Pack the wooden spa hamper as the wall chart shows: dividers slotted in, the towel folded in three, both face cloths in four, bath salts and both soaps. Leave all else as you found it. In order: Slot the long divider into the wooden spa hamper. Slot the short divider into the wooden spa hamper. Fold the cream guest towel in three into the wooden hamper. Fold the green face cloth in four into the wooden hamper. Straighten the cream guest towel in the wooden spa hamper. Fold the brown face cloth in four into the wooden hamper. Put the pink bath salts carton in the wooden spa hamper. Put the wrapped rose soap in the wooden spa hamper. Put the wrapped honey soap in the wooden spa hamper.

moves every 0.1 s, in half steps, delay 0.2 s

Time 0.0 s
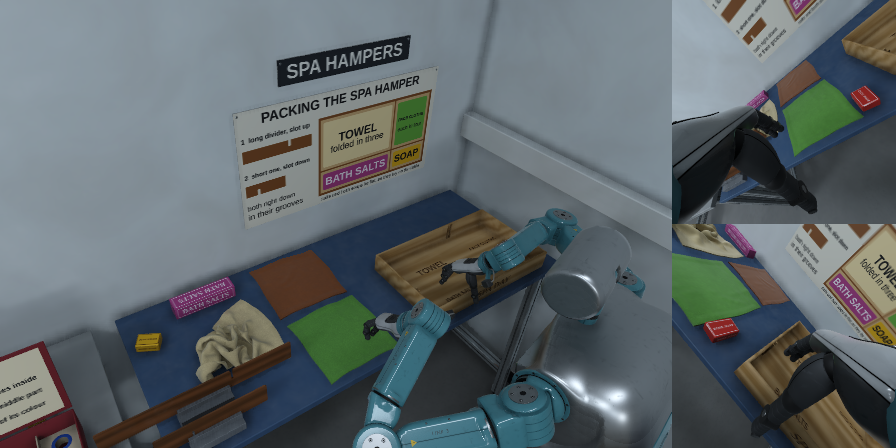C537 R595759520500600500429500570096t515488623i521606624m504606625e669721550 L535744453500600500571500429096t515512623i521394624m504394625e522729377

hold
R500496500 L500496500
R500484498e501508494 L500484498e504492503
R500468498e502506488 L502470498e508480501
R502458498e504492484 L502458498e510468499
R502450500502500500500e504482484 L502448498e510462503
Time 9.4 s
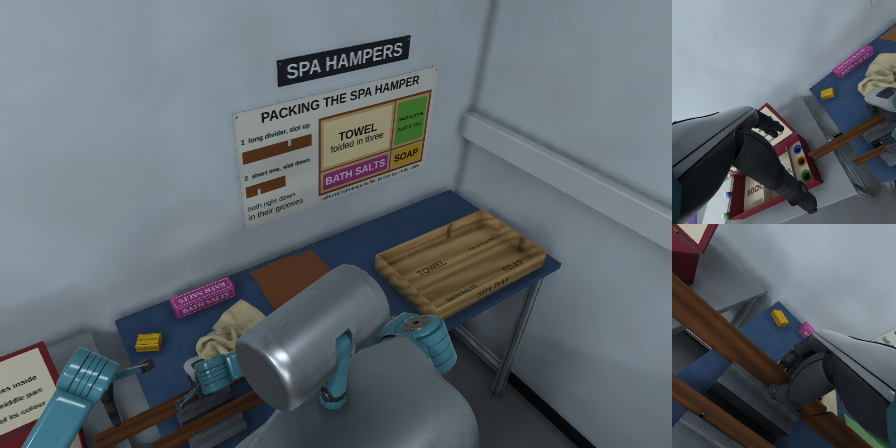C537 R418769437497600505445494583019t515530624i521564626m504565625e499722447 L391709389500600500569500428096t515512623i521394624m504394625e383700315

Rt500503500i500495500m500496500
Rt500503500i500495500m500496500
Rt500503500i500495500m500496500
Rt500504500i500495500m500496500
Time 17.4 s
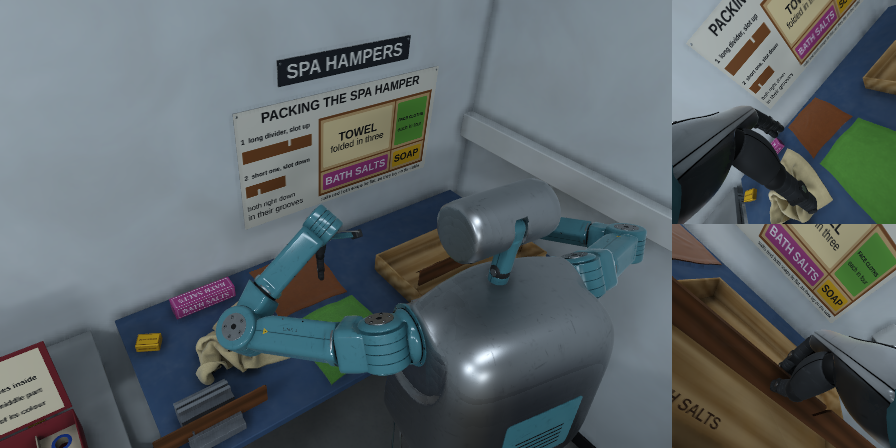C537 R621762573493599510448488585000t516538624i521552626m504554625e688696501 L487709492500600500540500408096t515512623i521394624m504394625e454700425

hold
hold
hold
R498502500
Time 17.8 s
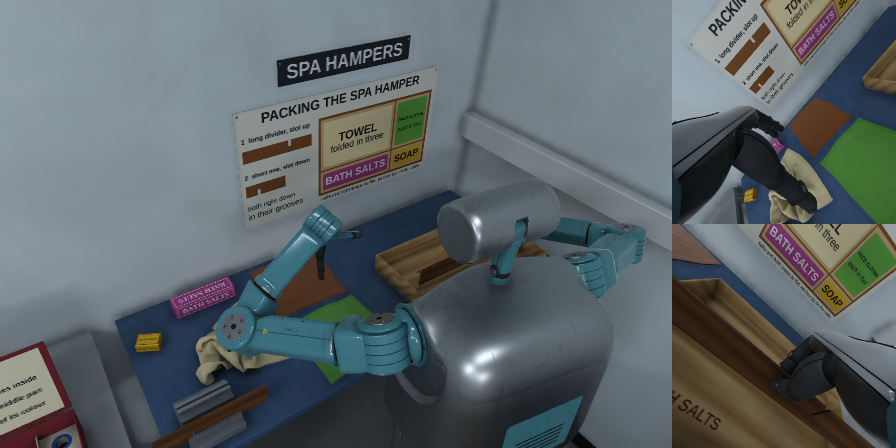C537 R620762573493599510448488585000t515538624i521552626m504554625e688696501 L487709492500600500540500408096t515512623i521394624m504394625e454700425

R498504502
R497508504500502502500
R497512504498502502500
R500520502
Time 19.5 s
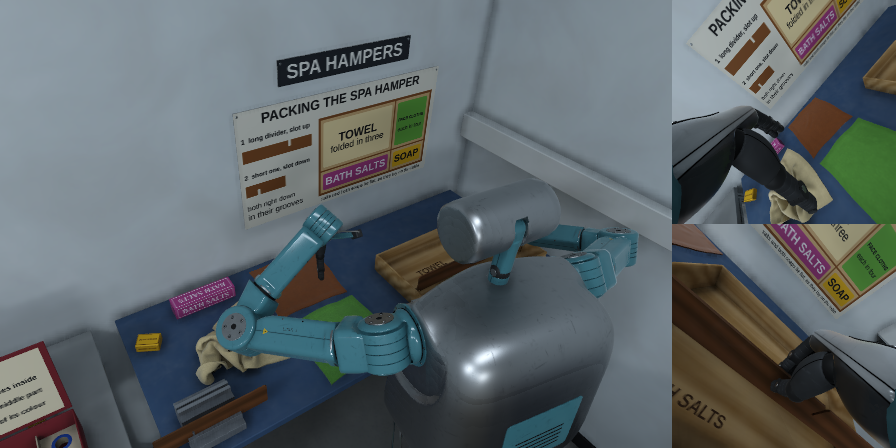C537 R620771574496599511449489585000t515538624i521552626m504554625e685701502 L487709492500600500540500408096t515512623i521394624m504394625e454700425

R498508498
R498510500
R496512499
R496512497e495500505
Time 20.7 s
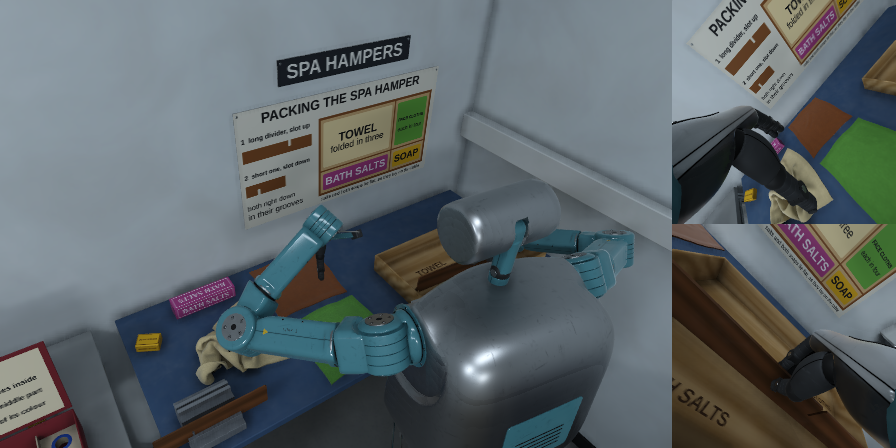C537 R620776574496599512449487585000t515539624i523551625m505553624e684703503 L487708492500600500540500408096t515512623i521394624m504394625e454700425

hold
hold
hold
hold
Rt504522491i497485493m500494497
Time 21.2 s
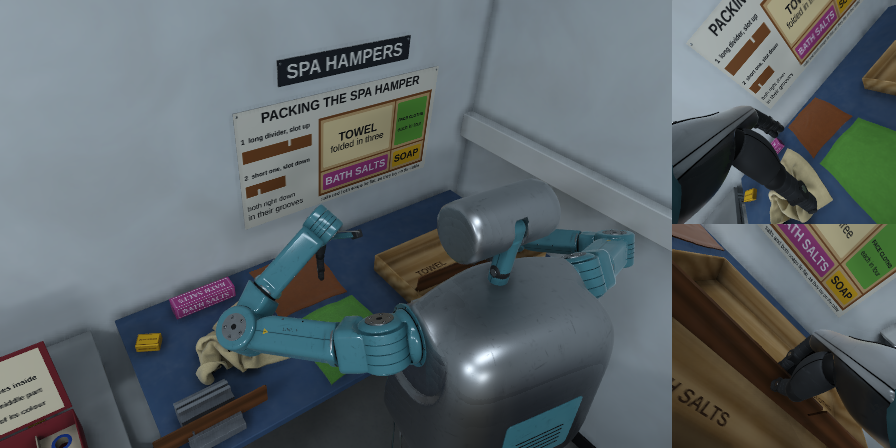C537 R620775574496599512449487585000t515539624i523551625m505553624e684702503 L487708492500600500540500408096t515512623i521394624m504394625e454700425

R500502500498500498500t502509497i498494498m500498499
Rt500499500i501500500m500501500
R500502500t500499500i501501500m500501500
Rt500498500i501501500m500502500
Rt500498500i500502500m500502500
Rt500495500i501509501m500505500
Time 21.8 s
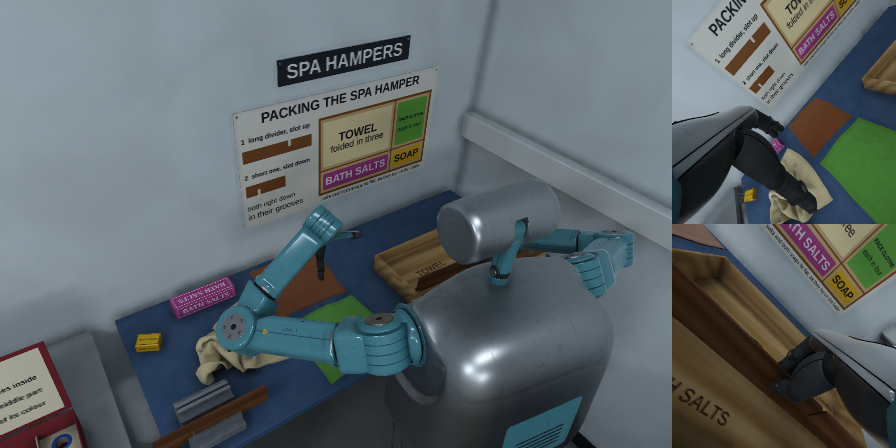C537 R619775574497599511449489585002t515537624i523553626m505555625e684702503 L487709492500600500540500408096t515512623i521394624m504394625e454700425

Ri499510499m500505500
Rt500498500i498506499
Rm500502501
R498500500
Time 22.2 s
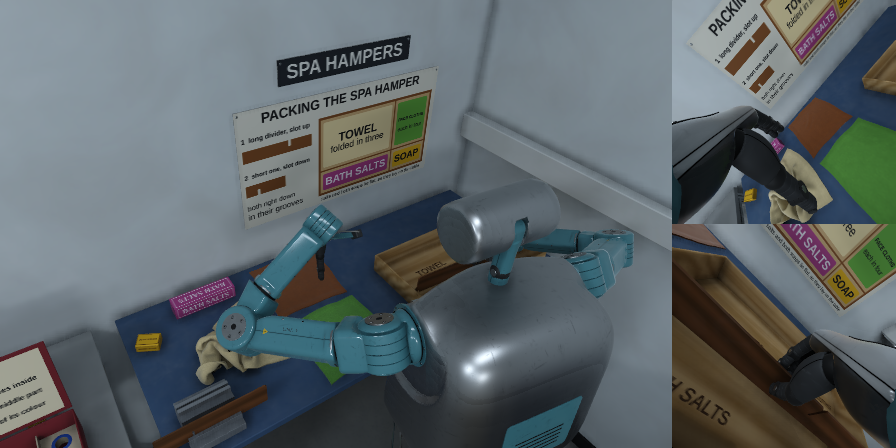C537 R620776574497599511449489585013t515532624i523561626m505560625e684702503 L487709492500600500540500408096t515512623i521394624m504394625e454700425

R489498492i499499500
R478498485
R463496475
R448494466
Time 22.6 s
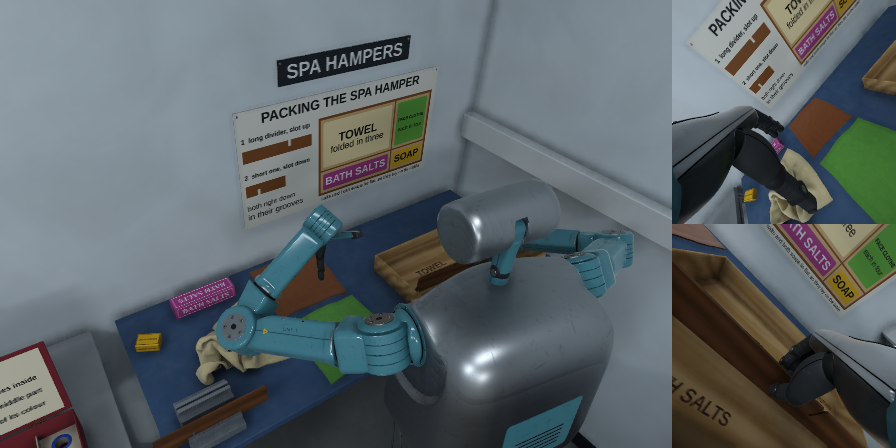C537 R618775573497599511449489585014t515532624i521561625m505561625e683703503 L487709492500600500540500408096t515512623i521394624m504394625e454700425

R443494462
R443494462
R443494462
R445496462
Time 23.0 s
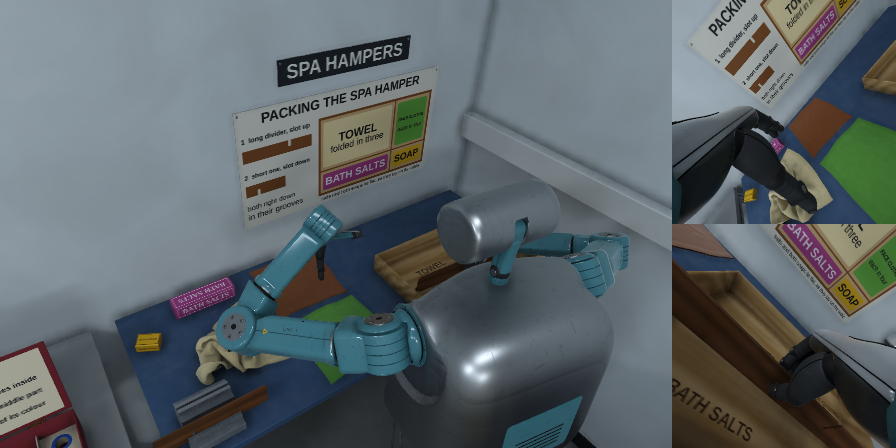C537 R607774566497599511449489585014t515532624i521561625m505561625e681707504 L487709492500600500540500408096t515512623i521394624m504394625e454700425

R445496462
R445494462
R454494469e476512511
R467496477
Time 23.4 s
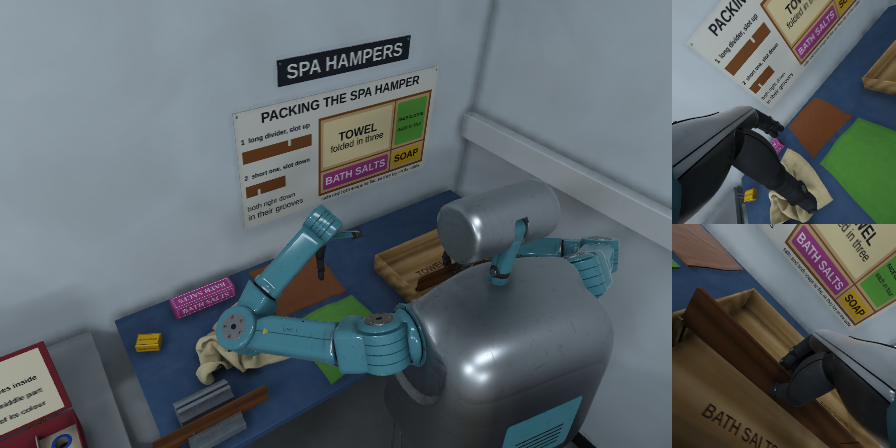C537 R595773558497599511449489585014t515532624i521561625m505561625e675711506 L487709492500600500540500408096t515512623i521394624m504394625e454700425

R482498487
hold
hold
Rt500502500i500498500m500497500
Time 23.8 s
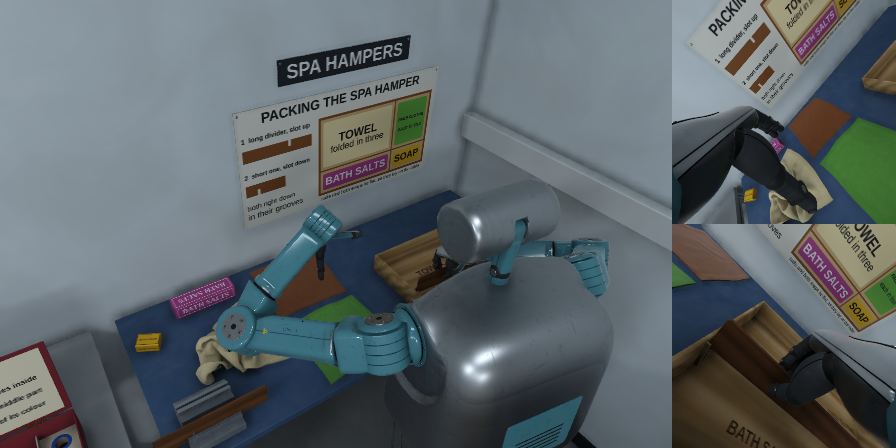C537 R589772554497599511449489585014t515532624i521561625m505561625e673712507 L487709492500600500540500408096t515512623i521394624m504394625e454700425

Rt500505500i500495500m500495500
Rm499495500
Rt500504500i500495500m499494500
Rt500504500i500495500m500494500
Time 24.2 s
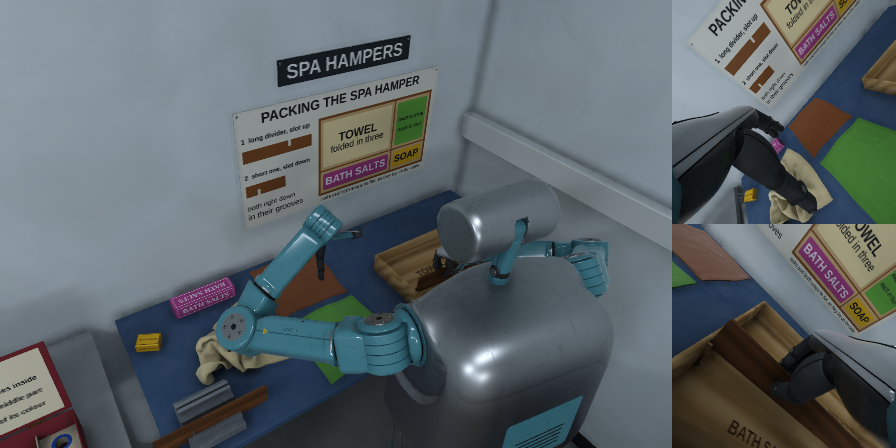C537 R589773554497599511449489585006t515536624i521557625m504557626e673712507 L487709492500600500540500408096t515512623i521394624m504394625e454700425

Rt500499500i500495500
Rt500504499i500498499m500498499
Rt502516494i499492496m500495496
Rt503526489i499487493m501492495
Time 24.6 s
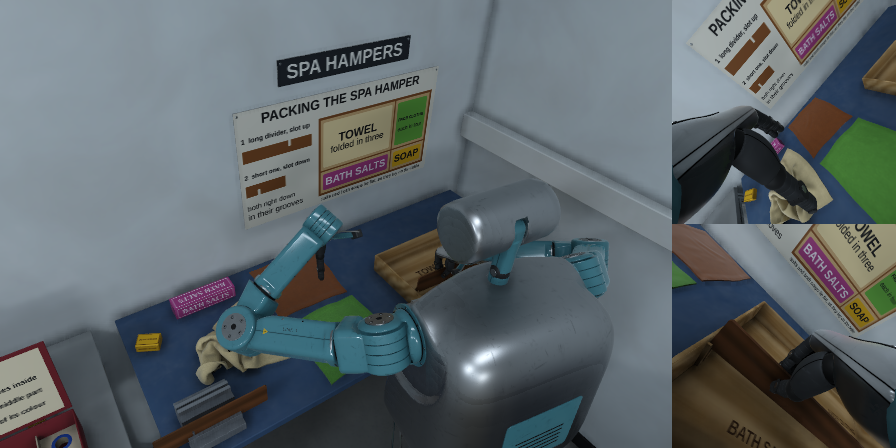C537 R589772554497599511449489585002t515536625i521553626m504553626e673712507 L487709492500600500540500408096t515512623i521394624m504394625e454700425

Rt503527487i499484492m501490494
Rm501489495
Rt503526488
hold
Rm500489494
hold
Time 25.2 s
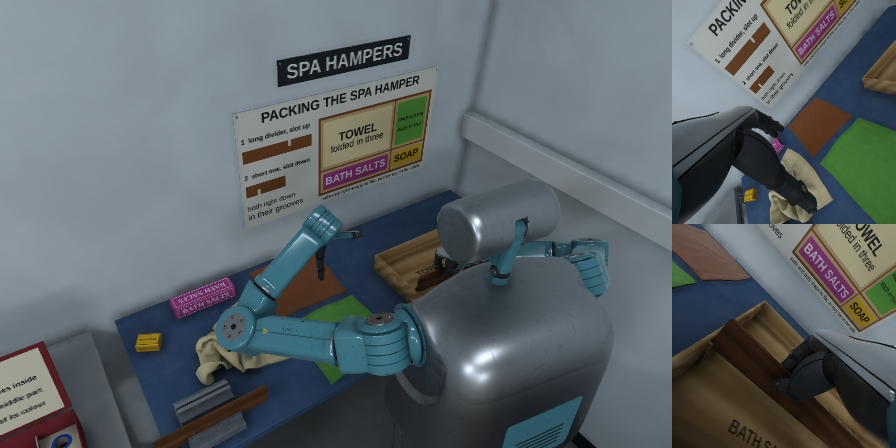C537 R589773554497599511449489585000t515539624i519552624m504553626e673713507 L487709492500600500540500408096t515512623i521394624m504394625e454700425

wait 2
R500500502
R500504502
R500508500
R500512500
R500516500500500500500
R500520500
R502524500
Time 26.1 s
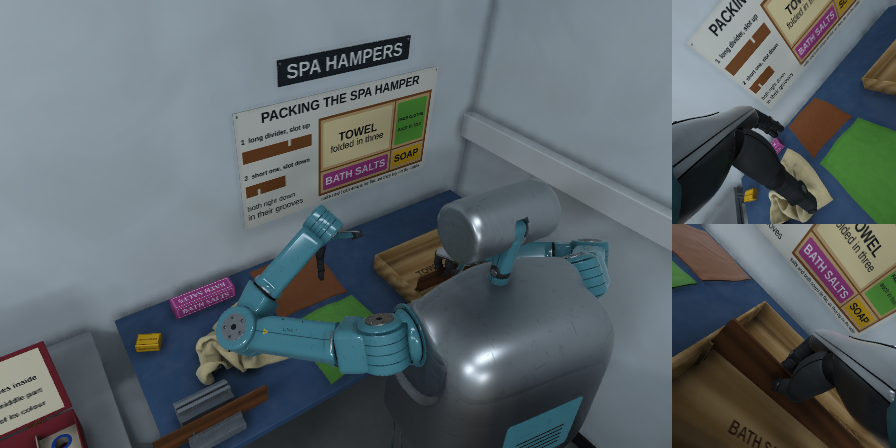C537 R589773554496599512449488585000t514539624i519552624m504553625e673713507 L487708492500600500540500408096t515512623i521394624m504394625e454700425

R502528500
R502532500
R502530500
R502528500
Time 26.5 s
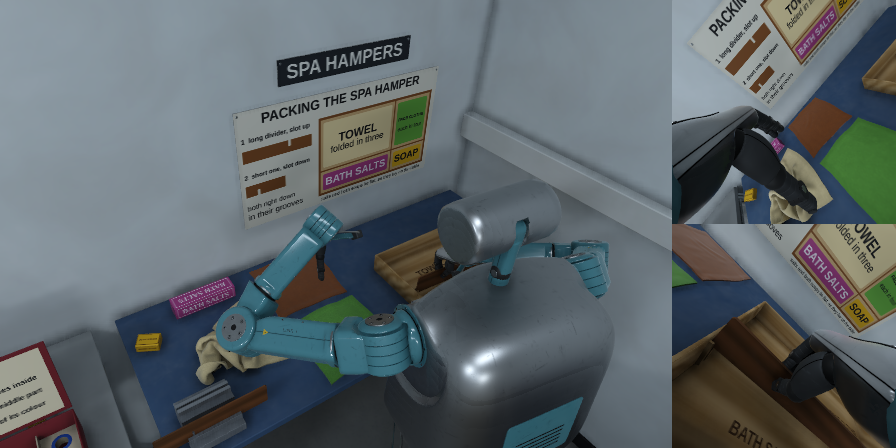C537 R589774554496599512448487585000t514539624i519552624m504553625e672714507 L487709492500600500540500408096t515512623i521394624m504394625e454700425

R500502502500500500500
R500498502498500500500 L499502504
hold
hold
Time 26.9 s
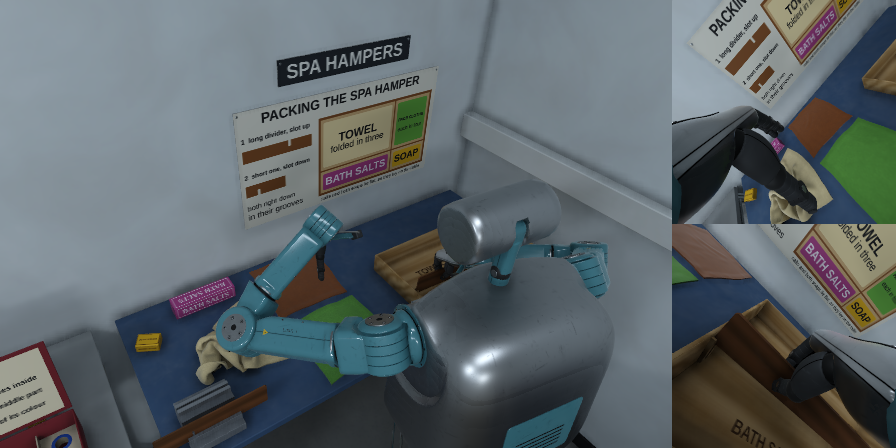C537 R589775554496599512448488585000t514539624i519552624m504553625e672714507 L487709492500600500540500408096t515512623i521394624m504394625e454700425

hold
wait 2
R502502498
R502504498500502498500
R502508498
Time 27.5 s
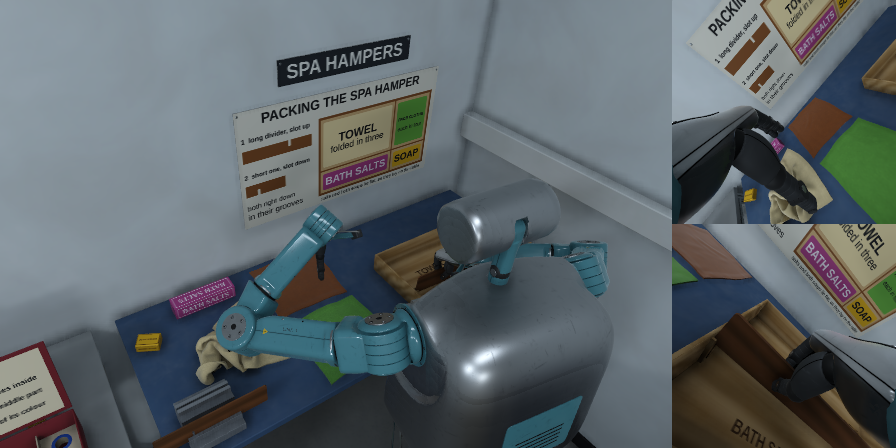C537 R589775554496599512448488585000t514539624i519552624m504553625e672714506 L487709492500600500540500408096t515512623i521394624m504394625e454700425

R500512498502500498500
R502516498502500498500
R502518498501500496500
R502522498
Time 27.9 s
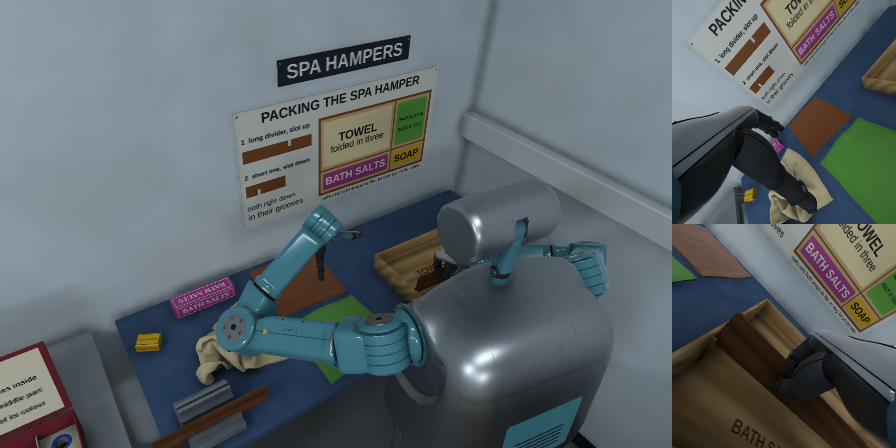C537 R589776554497599514448487585000t514539624i519552624m504553625e672715506 L487709492500600500540500408096t515512623i521394624m504394625e454700425

R503526496501500496500
R503528496
R502530498
R502528498498502498500
